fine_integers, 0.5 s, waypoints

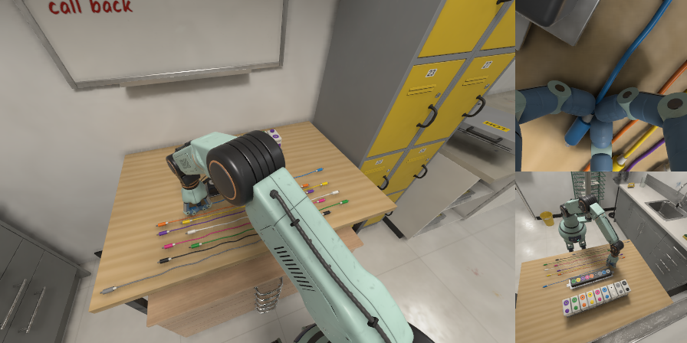R 548 259 -1, 0 -1 -100, -100 -5 0, 3, tips 0 -14 132, 2 2 132, -9 6 131. Base. Camera 49 184 647, 68 -23 -70, -32 -95 0
54807,25892,-119,22736,-21576,14,263,0,-1407,13188,239,197,13181,-922,559,13062,0,0,0

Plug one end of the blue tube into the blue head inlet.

54868,25752,601,22799,-21449,197,0,0,-1128,13079,-65,-20,12974,-759,477,12974,-11,0,0
